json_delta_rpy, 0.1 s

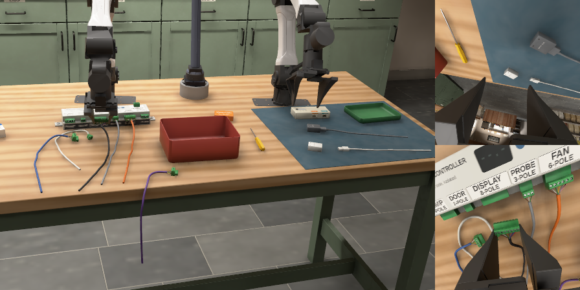R 338 -298 48, -3 -1 -100, -4 100 -1, 40. L 327 304 107, 51 -6 -86, -3 100 -9, 75. Camera 1971 -198 762, -89 13 -43, 12 99 6

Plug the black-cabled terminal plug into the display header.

{"right": {"position": {"x": -4.4, "y": -1.3, "z": -3.3}, "rotation": {"roll": -0.2, "pitch": 0.8, "yaw": 2.5}, "grip": 0.40}}
